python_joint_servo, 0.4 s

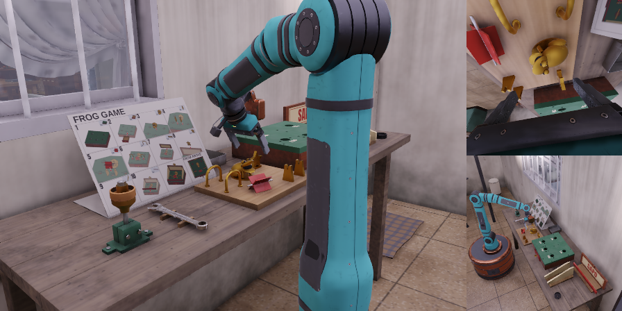R joints -29 -4 114 -32 59 76, 624 193 902, 42 -28 -86, 56 83 0, 110. Base. Camera -584 81 1224, 95 13 -28, 13 -99 -3
arm.servo_j([-0.500, -0.076, 1.987, -0.553, 1.033, 1.330])
arm.gripper.move(0.110)
base.move(0.000, 0.000, 0.000)

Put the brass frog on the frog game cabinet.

arm.servo_j([-0.618, -0.074, 2.008, -0.593, 1.072, 1.461])
